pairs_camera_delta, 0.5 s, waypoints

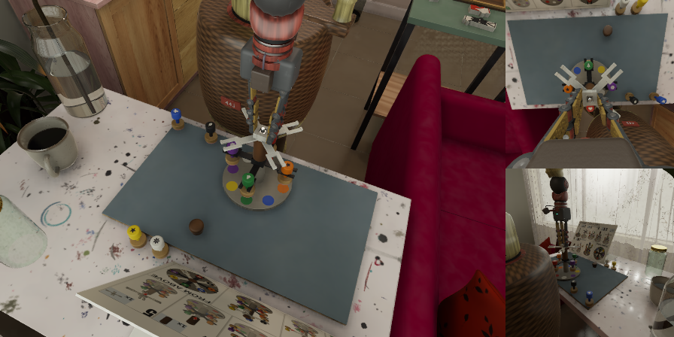R 22 -84 656, -5 59 80, -92 -35 20, 30. Camera 680, 5 -59 -80

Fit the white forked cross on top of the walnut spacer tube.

position x=-1 y=+1 z=+2 rotation rx=+0.1 ry=+0.0 rz=+0.0 grip=+12
